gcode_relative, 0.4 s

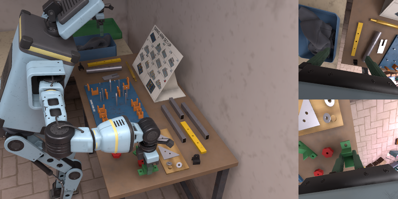R 374 -597 67, 1 -1 -100, 2 -100 1, 26. L 402 447 210, -1 0 -100, -1 -100 0, 110. Base. Camera 92 -1390 1036, 27 76 -60, 95 -32 2

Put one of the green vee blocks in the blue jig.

T1 G91 G1 X1.7 Y45.7 Z88.8 A-0.1 B-0.2 C6.1 S0.2
